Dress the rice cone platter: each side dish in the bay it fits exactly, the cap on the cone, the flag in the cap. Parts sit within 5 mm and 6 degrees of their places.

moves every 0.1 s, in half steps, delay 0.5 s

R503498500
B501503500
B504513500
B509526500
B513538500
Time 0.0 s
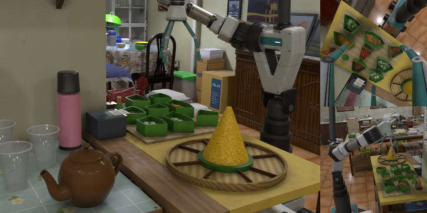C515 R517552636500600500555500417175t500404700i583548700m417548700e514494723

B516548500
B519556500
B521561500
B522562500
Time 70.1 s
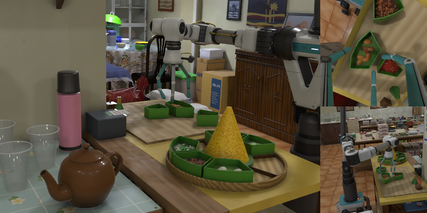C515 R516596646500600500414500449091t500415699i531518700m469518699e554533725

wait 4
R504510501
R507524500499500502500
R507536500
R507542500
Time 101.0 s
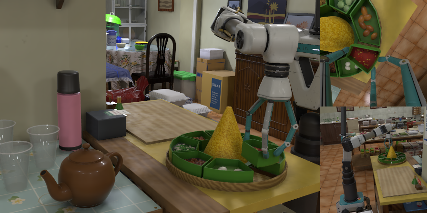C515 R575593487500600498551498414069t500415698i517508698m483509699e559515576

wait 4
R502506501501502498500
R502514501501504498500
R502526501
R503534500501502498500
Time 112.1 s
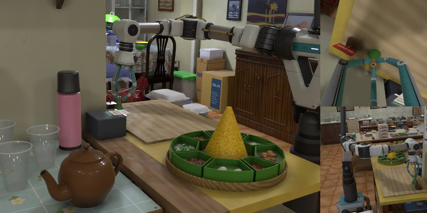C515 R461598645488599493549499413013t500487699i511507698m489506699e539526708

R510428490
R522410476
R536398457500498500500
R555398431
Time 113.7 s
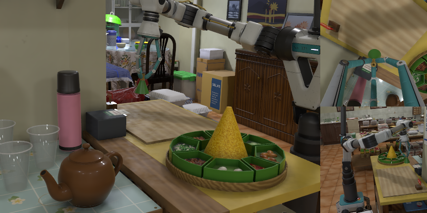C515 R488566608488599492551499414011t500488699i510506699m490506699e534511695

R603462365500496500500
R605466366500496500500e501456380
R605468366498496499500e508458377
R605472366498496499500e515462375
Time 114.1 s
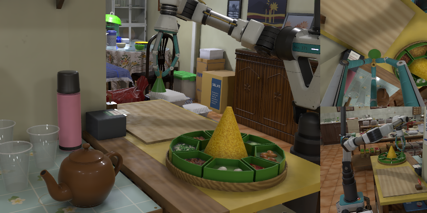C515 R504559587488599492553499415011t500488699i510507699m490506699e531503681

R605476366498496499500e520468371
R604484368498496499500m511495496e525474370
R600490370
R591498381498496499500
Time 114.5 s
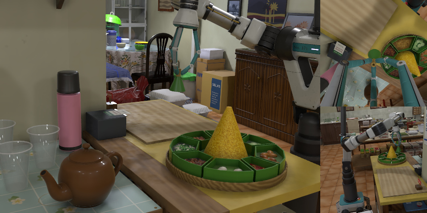C515 R520554566488599492555500416011t500488699i510507699m490506699e529495662

R582504394
R569508412
R556512430
R543512447
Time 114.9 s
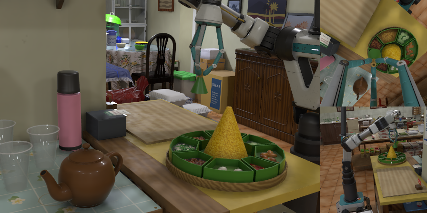C515 R536551545489599492557499418011t500488699i510507699m490506699e533489641

R531510464
R522506476499498502500
hold
hold
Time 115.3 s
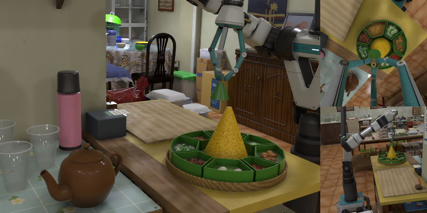C515 R548551529490599492558499418011t500488699i510507699m490506699e538487623

R504498498
hold
hold
R501508498501500498500
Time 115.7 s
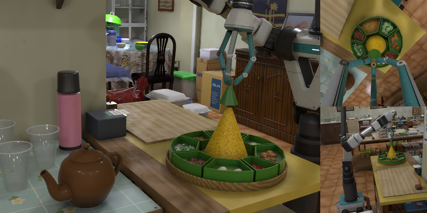C515 R553553523490599491558499419011t500488699i510507699m490506699e541487616

R501520498502500497500m512495496
R501534498504500495500
R502542497505500496500
R503546500
R503544500
R503538500
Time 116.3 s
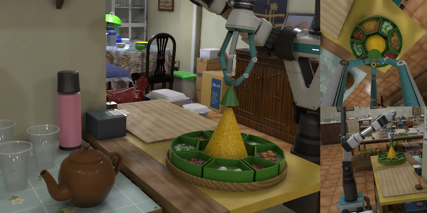C515 R553554522490599491558499419011t500488699i510507699m490506699e541487615

R503532500
R503524500t500506498i490496497
R503518500
hold
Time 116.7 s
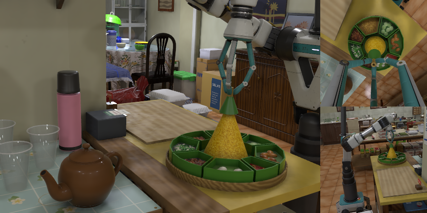C515 R553561522492599494558500419011t500488699i510507699m490507699e540490614

Ri488495496
hold
hold
hold
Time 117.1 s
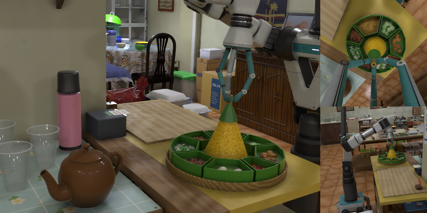C515 R553566522492599494558500419011t500488699i510507699m490507699e538493613

R503500500
hold
R503502500
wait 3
Rt500503499i495498498m506498498
Rt500499500i500500501m500500501
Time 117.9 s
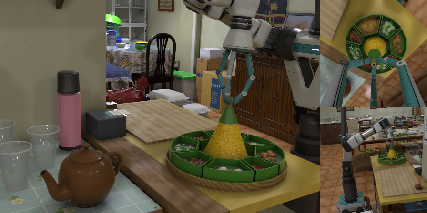C515 R553567522492599494558500419011t500488699i510507699m490507699e538494613

Ri501500500m499500500
Rt500498500i501501500m499501500
Rt500498500i501501499m498501499
Rt500497500i502502500m498502500
Rt500494500i505503500m494503500
hold
Ri504501500
Rm498500500
R503490500
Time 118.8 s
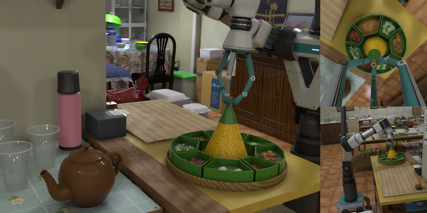C515 R553567522492599494558500419017t500485699i513508699m488508699e538494613

R503478500
R508462506
R514446518500498500500
R525434540500496500500
R536428563499492502500
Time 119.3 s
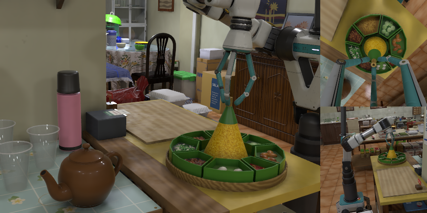C515 R553567522492599494558500419027t500480699i518510699m483510699e538494613

R547426589499488502500
R558420607500484503500
R563418620500480503500
R563420627499478504500e500460606
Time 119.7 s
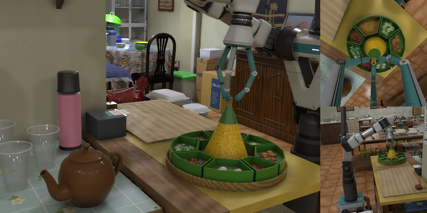C515 R554563523492599494558500419028t500480699i518510699m482510699e539492614

R551430631499478504500
R530444633499476504500
R500464636500474503500
R470482639500472503500
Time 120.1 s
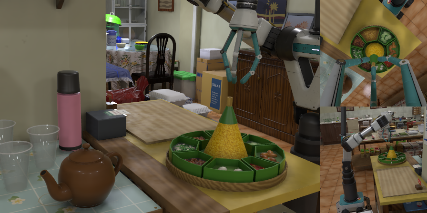C515 R560552535491599492563499422028t500480699i518510699m482510699e538486625

R445498640498470503500
R426512639498468503500
R412524634496466505500e489590668
R403532627498464506500e502594664
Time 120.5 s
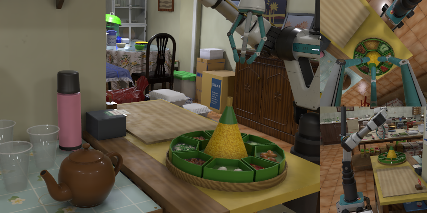C515 R567540555490599489572500430028t500480699i518510699m482510699e538480642

R396538622498464506500
R391542616498464506500
R387548611496464505500
R384550609496464505500
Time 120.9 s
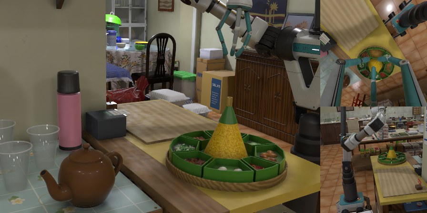C515 R560539577490598486582500443028t500480699i518510699m482510699e534488666

R382552605496464505500
R380552603496464505500
R378554599495464504500
R377556598494464505500
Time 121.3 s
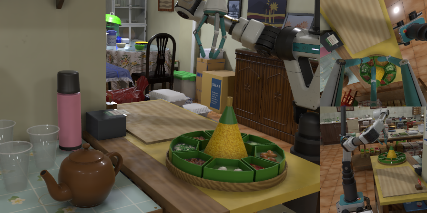C515 R544544596490598482592501460028t500480699i518510699m482510699e535503691

R375558597494466505500
R376558595494466505500
R375558594495466504500
R375558594495468504500
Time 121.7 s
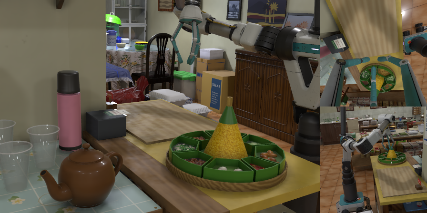C515 R525553612493597477598502479028t500480699i518510699m482510699e541518709

R373560593495468504500
R374560591495470504500e490506493
R374560591495472504500e479500482
R375558590496474505500e469498468
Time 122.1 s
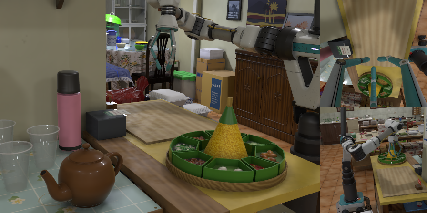C515 R505562627497596472600503498028t500480699i518510699m482510699e548527719

R379554588496476505500e457494457
R386552582498478503500
R399546575498480503500
R411538564498484503500
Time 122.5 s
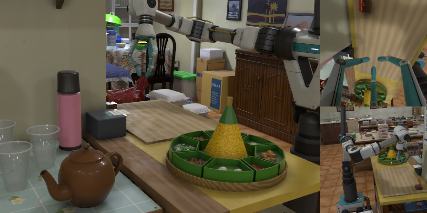C515 R485571642502595469599503515028t500480699i518510699m482510699e549529720

R428532551498488503500
R443524540500492503500
R459516529500494503500
R472510522
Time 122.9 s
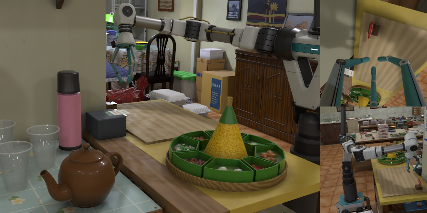C515 R466581656506594467596504529028t500480699i518510699m482510699e543529714

R483506513
hold
hold
hold
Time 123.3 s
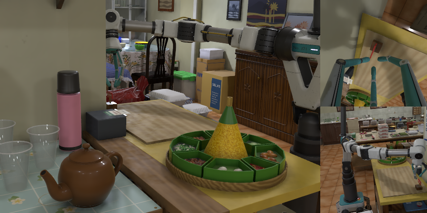C515 R452587665508594466593505536028t500480699i518510699m482510699e536529704

R506496499
hold
hold
hold
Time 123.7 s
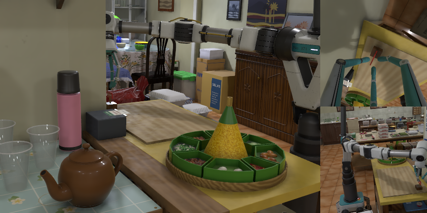C515 R448589668508594466592506538028t500480699i518510699m482510699e532529699

R506496499
R506494499
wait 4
R509508494
R511520491500498500500
R512532487
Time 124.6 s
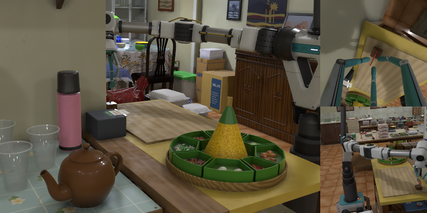C515 R448589668508594466592506538028t500480699i518510699m482510699e533529699

R509538484
R509534484
R508530486
hold
R506508495
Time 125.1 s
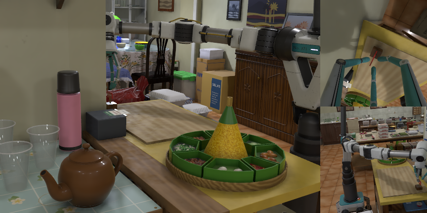C515 R448591668508594466592506538028t500480699i518510699m482510699e533529699

hold
hold
hold
Rt500501500i498499500m502499500
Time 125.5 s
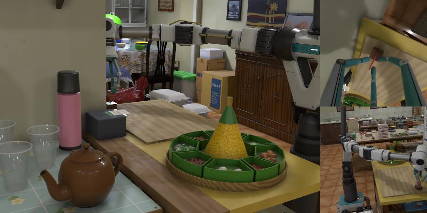C515 R449597665508594466592506539028t500480699i518510699m482510699e533532700

Rt500503500i496498500m504498500
hold
Rt500503500i496498500m504498500
Rt500503500i496498500m504498500
Rt500503500i496498500m504498500
Rt500503500i496498500m504498500
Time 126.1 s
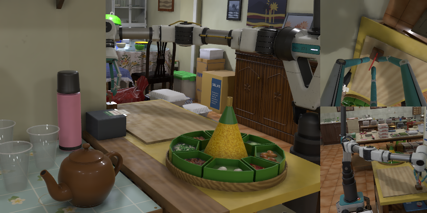C515 R449598665508594466592506539026t500480699i517510699m483510699e533532701

Rt500503500i496498500m504498500
Rt500503500i496498500m504498500
Rt500503500i496498500m504498500
Rt500503500i496497500m504498500
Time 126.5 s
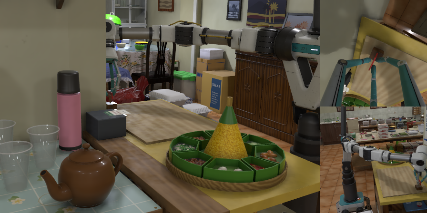C515 R449598665508594466592506539016t500485699i512507699m488507699e533532701

Rt500500501i496497500m504497500
Rt500499500i496497500m500499500
Rt500504499i495497498m505497498
Rt500509497i491494495m510494495
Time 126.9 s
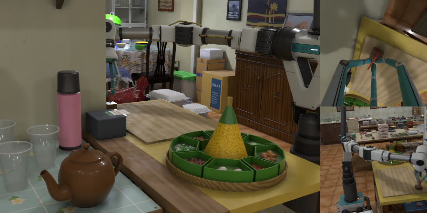C515 R449598665508594466592506539006t500488699i507505699m493505699e533532701

Rt500509497i491494495
R506494499t500509497i490494495m511494495
R506486499
R504474501
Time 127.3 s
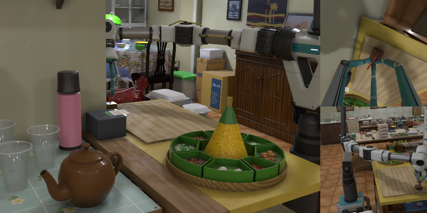C515 R449598665508594466592506538004t500488700i505503700m494503700e533532701

R503462500
R506456499
R516456502500502500500
R532460506500504500500
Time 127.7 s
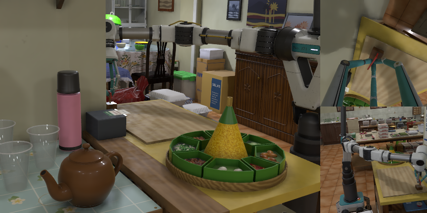C515 R449597665508594466592506539001t500490699i504503699m495503699e533532701

R560468516500506500500
R584476521500510500500
R596480511500512500500
R602482493500514500500
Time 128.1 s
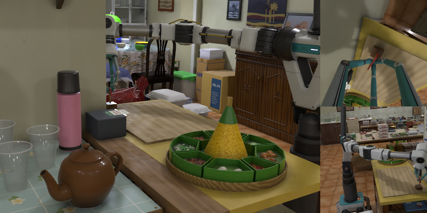C515 R449592665508594466592506538001t500490699i504503699m495503699e533531700

R601476460501518498500
R602472431500520497500
R605462400500524497500
R606458382500528497500
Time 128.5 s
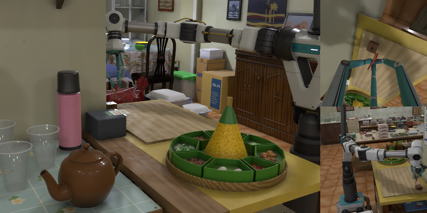C515 R458588668507594466594506535001t500490699i504503699m495503699e539530709

R602454369500532497500
R600454363500534497500
R597452360500536497500
R595452359500536497500e470480476
